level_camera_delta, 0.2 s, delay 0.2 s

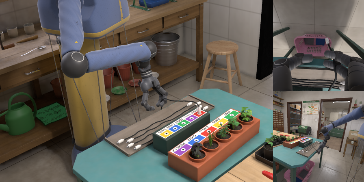R 33 1104 1841, 23 94 -27, 76 0 65, 30, tips 0 -27 158, 15 25 160, -15 25 160. Base. Camera 1878, -3 47 88, 100 7 0

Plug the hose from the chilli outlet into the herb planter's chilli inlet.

R519515526502499501499t500500500i500500499m500499499 B500500500
